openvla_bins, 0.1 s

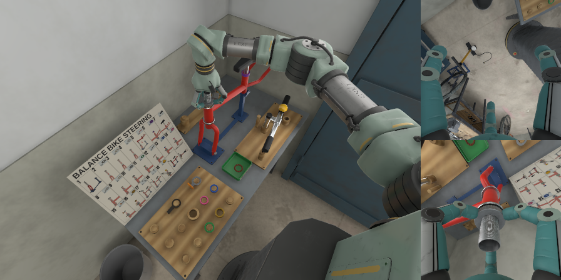R -11 -139 797, 3 56 83, -98 -13 13, 39, tips 0 -28 132, 22 15 132, -23 14 132. L -296 307 169, 3 57 82, 57 -69 45, 142, tips 0 82 147, 71 -41 147, -71 -41 147. Base. Camera 897, -3 -56 -82

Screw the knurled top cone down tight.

128 128 128 128 128 128 70 128 126 128 129 130 128 126 129 128 128 128 128 128 128 128 255 128 128 128 128 128 128 128 128 128 128 128 128
